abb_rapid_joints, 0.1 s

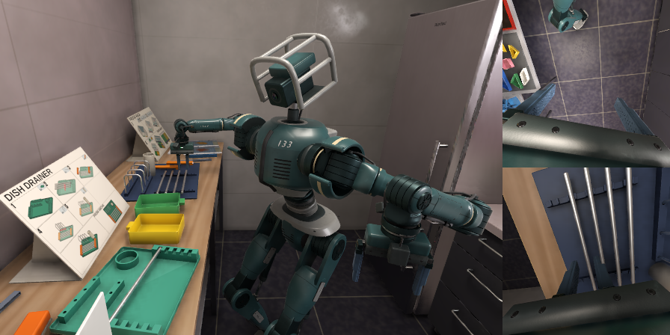R joints 95 127 -95 109 -93 90 -78, 159 -600 96, 0 0 -100, 86 -50 0, 28. L joints 114 120 -92 133 -85 113 -131, 197 460 172, 0 0 -100, -57 82 0, 110. Torso joints 366. Base. Camera 728 644 604, -59 -72 -35, -78 62 3
T_ROB_R: MoveAbsJ [95.4,127.1,-95.0,108.8,-93.2,90.5,-77.9], vmax, fine, tool0;
T_ROB_R: g_MoveTo 28.0;
T_ROB_L: MoveAbsJ [114.5,120.2,-91.6,132.9,-85.1,112.7,-131.4], vmax, fine, tool0;
T_ROB_L: g_MoveTo 110.0;
Set_torso [365.7];
Set_base [0.0,0.0,0.0];

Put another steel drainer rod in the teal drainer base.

T_ROB_R: MoveAbsJ [95.3,127.0,-96.7,109.3,-93.7,88.8,-77.3], vmax, fine, tool0;
T_ROB_L: MoveAbsJ [114.5,120.2,-91.5,132.9,-85.1,112.7,-131.3], vmax, fine, tool0;
Set_base [-0.1,-0.1,0.0];
